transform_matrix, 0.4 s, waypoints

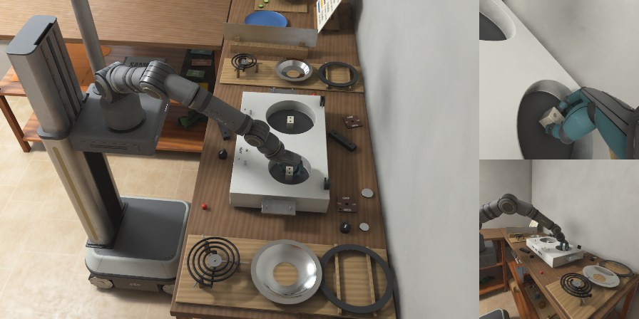R 636 -158 54, 2 2 -100, 100 2 2, 15, tips 14 23 104, 18 51 105, 2 51 103. Base. Camera 573 -1089 1140, -7 67 -74, 99 10 0
matrix: -0.025 0.999 0.022 0.636 1.000 0.025 0.016 -0.158 0.016 0.023 -1.000 0.054; gripper: 0.015; thumb: 0.014 0.023 0.104; index: 0.018 0.051 0.105; middle: 0.002 0.051 0.103
base: 0.000 0.000 0.000

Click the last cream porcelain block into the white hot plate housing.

matrix: -0.026 0.999 0.020 0.636 1.000 0.025 0.017 -0.158 0.016 0.020 -1.000 0.056; gripper: 0.001; thumb: 0.020 0.065 0.080; index: 0.016 0.023 0.090; middle: 0.004 0.038 0.098
base: 0.000 -0.001 0.000
